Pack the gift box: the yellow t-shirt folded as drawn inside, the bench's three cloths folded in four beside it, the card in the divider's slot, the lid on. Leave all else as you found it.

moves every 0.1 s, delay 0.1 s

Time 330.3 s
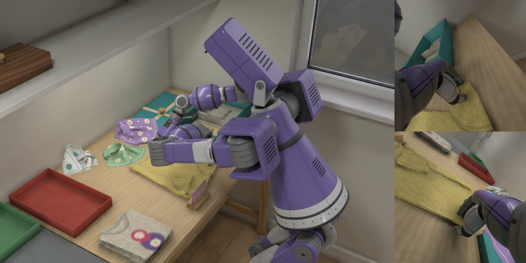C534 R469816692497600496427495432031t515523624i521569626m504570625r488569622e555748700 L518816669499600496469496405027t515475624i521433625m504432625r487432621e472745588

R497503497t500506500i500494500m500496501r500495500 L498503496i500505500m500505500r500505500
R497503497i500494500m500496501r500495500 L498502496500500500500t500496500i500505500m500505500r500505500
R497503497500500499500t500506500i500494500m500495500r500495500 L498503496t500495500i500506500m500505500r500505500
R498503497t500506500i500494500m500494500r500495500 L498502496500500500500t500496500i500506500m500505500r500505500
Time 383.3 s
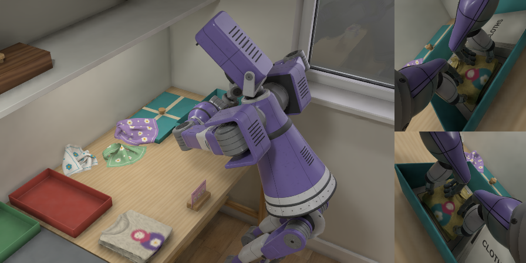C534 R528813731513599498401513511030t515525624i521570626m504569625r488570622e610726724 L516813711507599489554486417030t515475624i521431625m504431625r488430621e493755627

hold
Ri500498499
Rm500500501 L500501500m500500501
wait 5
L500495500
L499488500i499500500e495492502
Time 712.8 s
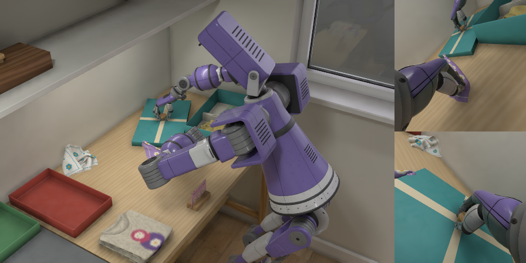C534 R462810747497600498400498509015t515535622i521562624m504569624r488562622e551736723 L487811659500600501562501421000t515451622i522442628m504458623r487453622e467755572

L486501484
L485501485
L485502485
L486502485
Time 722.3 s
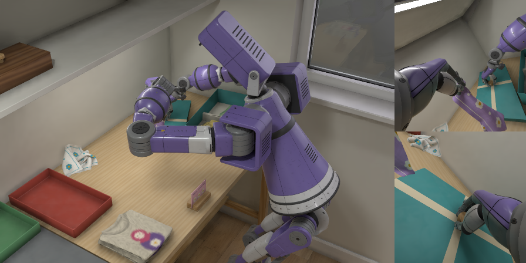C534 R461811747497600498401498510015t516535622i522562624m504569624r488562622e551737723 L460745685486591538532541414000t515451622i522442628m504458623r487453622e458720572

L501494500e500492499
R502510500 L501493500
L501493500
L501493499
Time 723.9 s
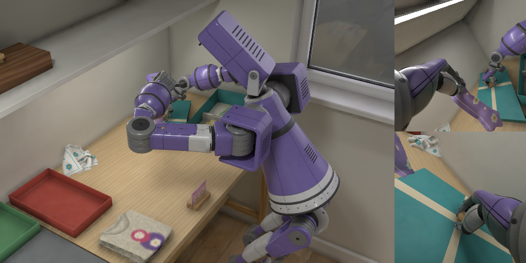C534 R461811747497600498400498510015t516535622i522562624m504569624r488562622e551736723 L461740684486591538532540414000t514451622i522442628m504458623r487453622e458716572

hold
hold
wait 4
L501496500
R502511500 L502496500
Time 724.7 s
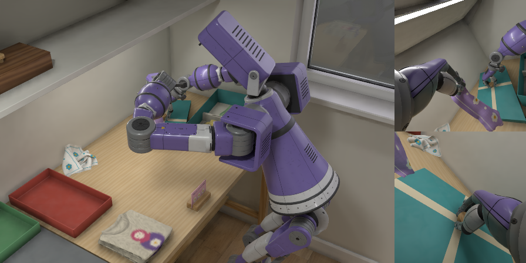C534 R461811747497600498400498510015t516535622i522562624m504569624r488562622e551736723 L461740684486591538532540414000t514451622i522442628m504458623r487453622e458716572

L503495500
R502512500 L504495499
R502513500 L504494499
R502514500 L504494499
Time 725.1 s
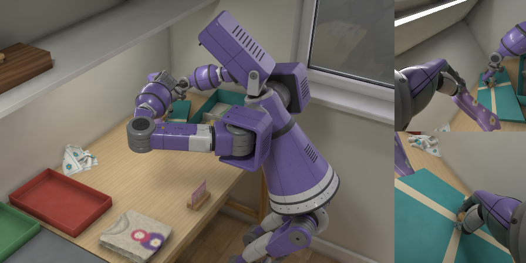C534 R461811747497600498401498510015t516535622i522562624m504569624r488562622e551737723 L462739683486591538532540414000t514451622i523442628m504458623r487453622e458716572

L504494500
R502515500 L504494500
R502516500 L504494500
L504493500
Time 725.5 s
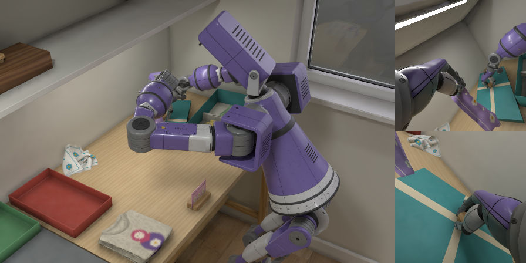C534 R461811747497600498400498510015t516535622i522562624m504568624r488562622e551737723 L464739683486592538532540414000t514451622i523442628m504458623r487453622e458716572

R502517500 L503493500
L503494500
hold
hold
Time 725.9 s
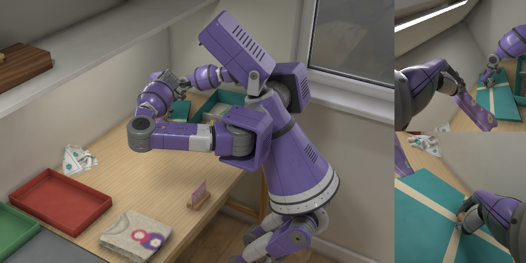C534 R461811747497600498400498510015t516535622i522562624m504568624r488562622e551737723 L465738682486592538532540414000t514450622i523442628m504458623r487453622e458715572

hold
hold
hold
hold
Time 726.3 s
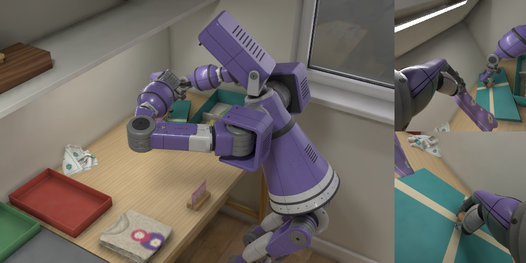C534 R461811747497600498400498510015t516535622i522562624m504568624r488562622e551737723 L465738682486592538532540414000t514450622i523442628m504458623r487453622e458715572

hold
hold
hold
hold
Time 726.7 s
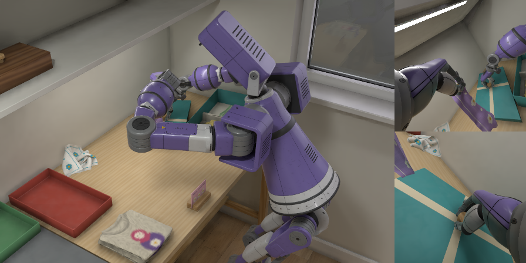C534 R461811747497600498400498510015t516535622i522562624m504568624r488562622e551737723 L465738682486592538532540414000t514450622i523442628m504458623r487453622e458715572

hold
hold
hold
hold
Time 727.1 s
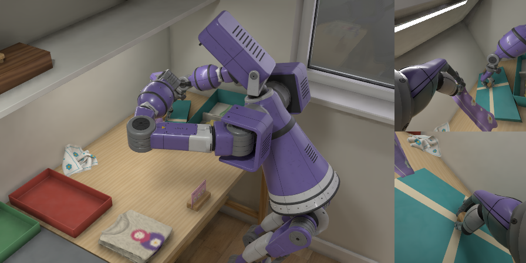C534 R461811747497600498400498510015t516535622i522562624m504568624r488562622e551737723 L465738682486592538532540414000t514450622i523442628m504458623r487453622e458715572

hold
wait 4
L499496499501501500500
L498497495
L497499491501502500500
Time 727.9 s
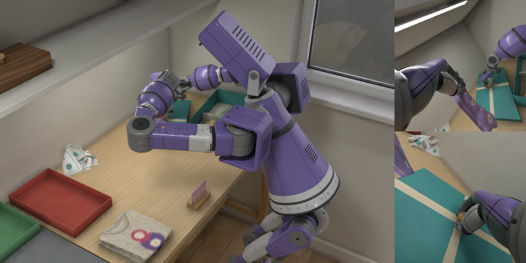C534 R461811747497600498400498510015t516535622i522562624m504568624r488562622e551737723 L465738682486592538531540414000t514450622i523442628m504458623r487453622e458715571

L497500489
L496501487
L495502487500502500500
L494503487
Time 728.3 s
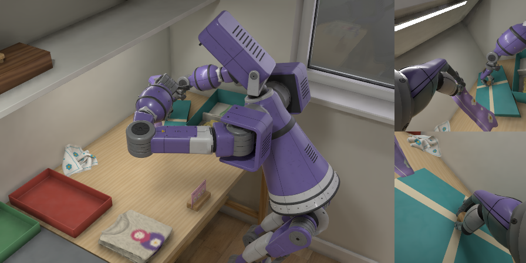C534 R461811747497600498400498510015t516535622i522562624m504568624r488562622e551737723 L464740678486591538530541414000t514450622i523442628m504458623r487453622e458717566

L493503487501502499500
L492503487
L492503486501501500500e503498481
L492503486501501500500
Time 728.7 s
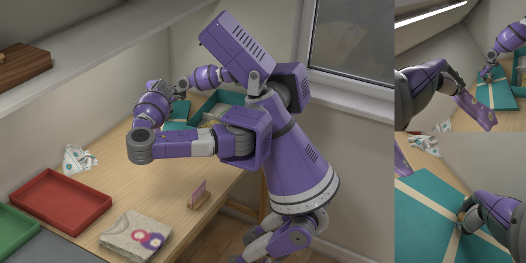C534 R461811747497600498400497510015t516535622i522562624m504568624r488562622e550737723 L461742672487591539528541413000t514450622i523442628m504458623r487453622e458719559

L492503487501501500500
L491503487501501500500
L491503487
L491503486501501500500
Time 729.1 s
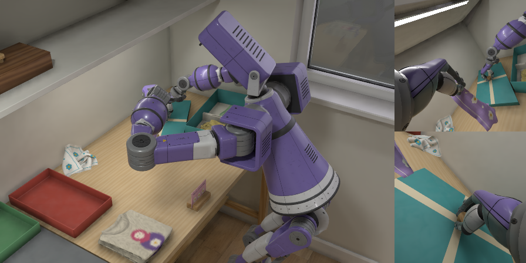C534 R461811747497600498400497510015t516535622i522562624m504568624r488562622e551737723 L458744666487591541527543414000t514450622i523442628m504458623r487453622e460719551

L491503487
L491504487501502500500
L491504487
L491505486
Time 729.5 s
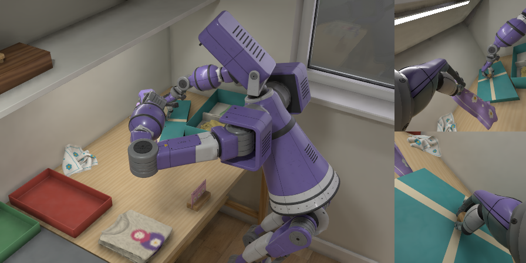C534 R461811747497600498400497510015t516535622i522562624m504568624r488562622e551737723 L455746660487590542525544414000t514450622i523442628m504458623r487453622e462720545

L491505487500501500500
L491506487501501500500
L491506487501501500500
L491506487501501500500
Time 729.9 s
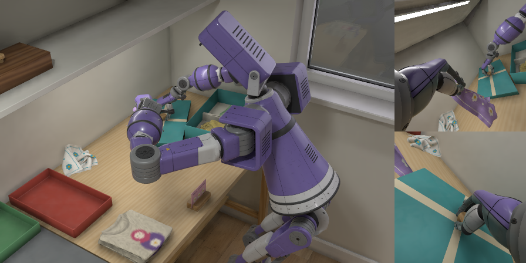C534 R461811747497600498400497510015t516535622i522562624m504568624r488562622e551737723 L452749655488589543524545414000t514450622i523442628m504458623r487453622e464721539

L491506488501501500500
L491507488
L491508487500502500500
L491509487
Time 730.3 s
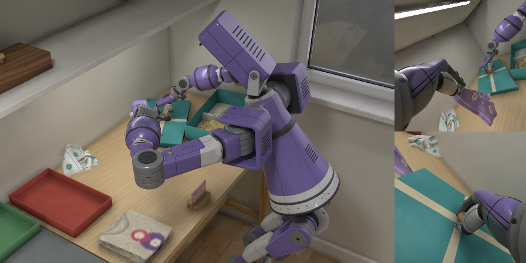C534 R461811747497600498400497510015t516535622i522562624m504568624r488562622e551737723 L449752650488589544523546414000t514450622i523442628m504458623r487453622e467722534

L491508487501501500500
L492508489
L492507490501501500500
L493506492
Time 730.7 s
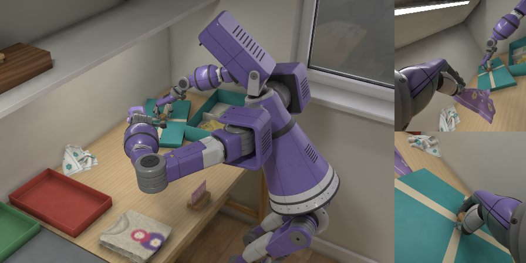C534 R461811747497600498400497510015t516535622i522562624m504568624r488562622e551737723 L446756645489588546521547414000t514450622i523442628m504458623r487453622e469723530

L494504493
hold
hold
hold
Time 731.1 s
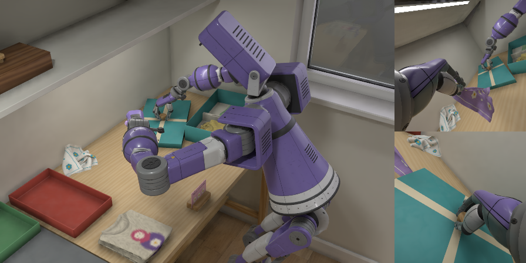C534 R461811747497600498400497510015t516535622i522562624m504568624r488562622e551737723 L445758643489588546520548414000t514450622i523442628m504458623r487453622e470723528

hold
hold
hold
hold
hold
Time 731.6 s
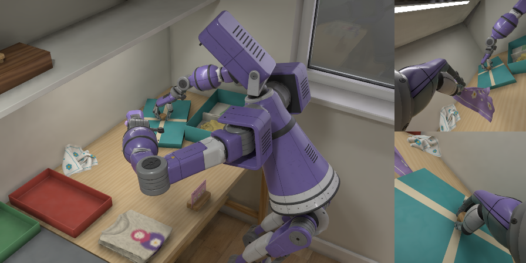C534 R461811747497600498400497510015t516535622i522562624m504568624r488562622e550737723 L445758643489588546520548414000t514450622i523442628m504458623r487453622e470723528

hold
hold
hold
hold
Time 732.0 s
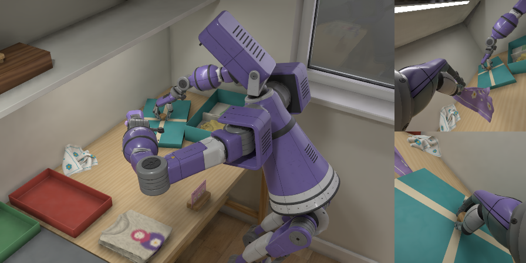C534 R461811747497600498400497510015t516535622i522562624m504568624r488562622e550737723 L445758643489588546520548414000t514450622i523442628m504458623r487453622e470723528

L498500497
L497500494499500499500
L497500491i496528488
L496500489
L496501488499500500500
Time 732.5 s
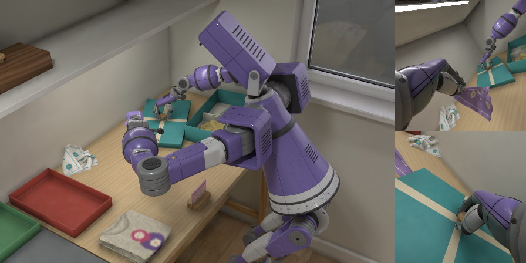C534 R461811747497600498400497510015t516535622i522562624m504568624r488562622e551737723 L445758641490588546520547414000t514449622i523441628m504458623r487453622e471723527

L496502488498500499500
L496503488
L496504488498500500500
L496505489498500500500
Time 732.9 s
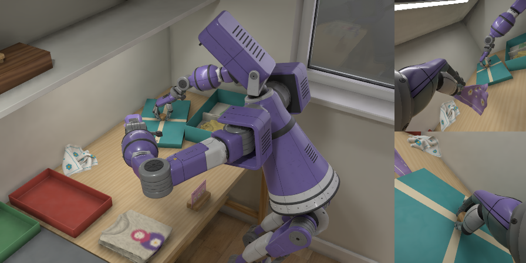C534 R461811747497600497400497509015t516535622i522562624m504568624r488562622e550737723 L444760637490589544520545413000t514449622i523440628m504458623r487453622e473723524

L495506489
L495507489499499499500
L496508490498499499500
L496508490
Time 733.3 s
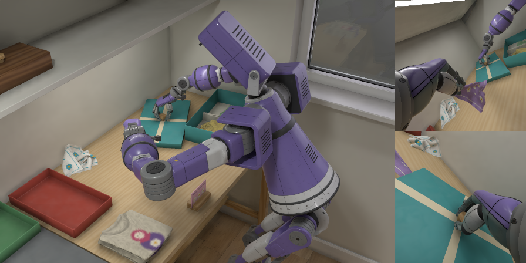C534 R461811747497600497400497509015t516535622i522562624m505568624r488562622e550737723 L443763634491590543520544412000t514448621i524439628m504458623r487453622e474723522

L496509491498500500500
L495509491498500500500e503498496
L495509491e503497496
L494509491498499499500
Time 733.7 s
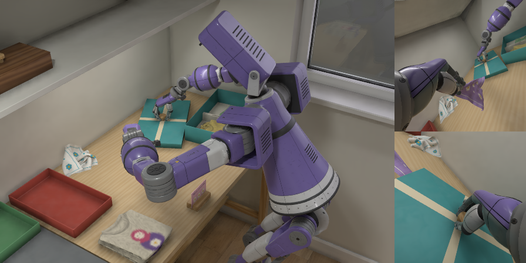C534 R461811747497600497400497509015t516535622i522562624m505568624r488562622e550737723 L443767631491591541520542411000t514447621i524438628m504458623r487453622e475723521

L494509491498499499500t505479488
L495510491497499500500
L495510492
L495511492497500499500t505480488
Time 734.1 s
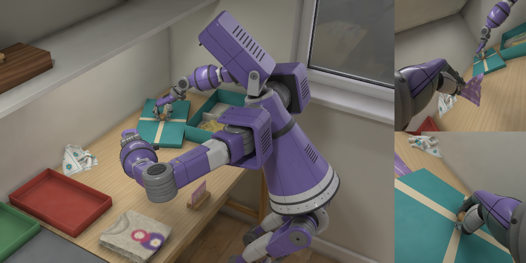C534 R461811747497600498400497509015t516535622i522562624m505568624r488562622e550737723 L442771628491592539520540411000t514446621i524439628m504458623r487453622e475724521

L495511492
L495511493498499499500
L495511493498499499500
L495511493497500499500
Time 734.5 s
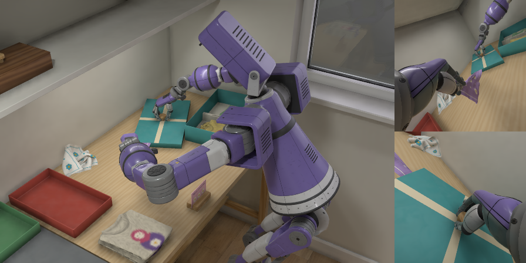C534 R461811747497600498400497509015t516535622i522562624m505568624r488562622e550737723 L441775626492593537520538410000t514446621i524439628m504458623r487453622e476725520

L495510494
L496508495498499500500
L497506496
hold
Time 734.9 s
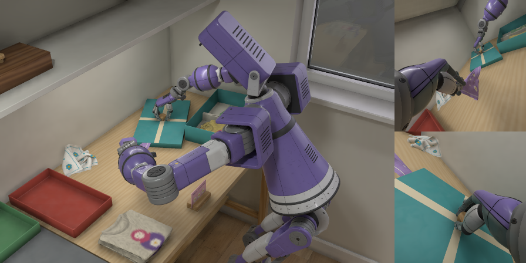C534 R461811747497600498400497509015t516535622i522562624m505568624r488562622e550737723 L440779625492593535521536409000t514446621i524439628m504459623r487453622e476725521

L497503497
hold
hold
hold
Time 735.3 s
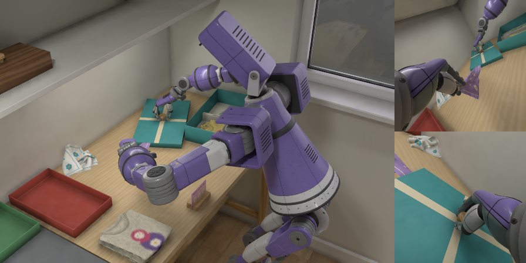C534 R461811747497600498400497509015t516535622i522562624m505568624r488562622e550737723 L439780624492594534521535409000t514446621i524439628m504459623r487453622e476726521

hold
L499504497
L499506497499500499500
R503516501 L499510496498500499500
L499512496
R503515501 L499514496
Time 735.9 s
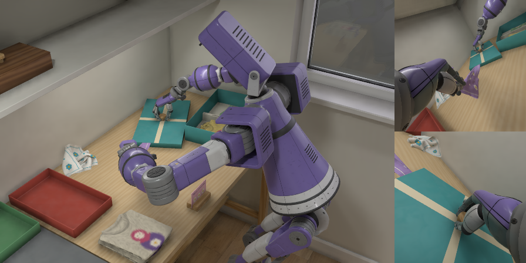C534 R461811747497600498400497509015t516535622i522562624m505568624r488562622e550737723 L440781624493594534521535409000t514446621i524439628m504459623r487453622e476726521

L499514496498500500500
L499515496
R503514501 L500515496498499499500
L500515496498499499500
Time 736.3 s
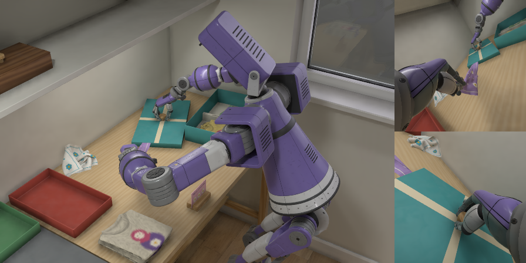C534 R461811747497600498400497509015t516535622i522562624m504568624r488562622e550737723 L440787623492594533520533408000t514446621i524439628m504459622r487453622e475727521

R503513501 L500515497
L500516497498500499500
L501516497498500499500
R503512501 L501515497498500499500
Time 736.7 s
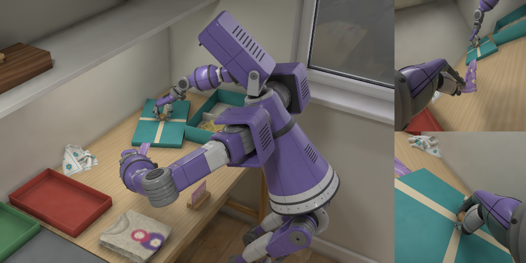C534 R461811747497600498400497509015t516535622i522562624m504568624r488562622e551737723 L440792622493595531521532408000t514446621i524439628m504459622r487453622e475729522

L501515497497500499500
L501516497
R503511501 L501516498e497500504
L501517498497500500500e497500504
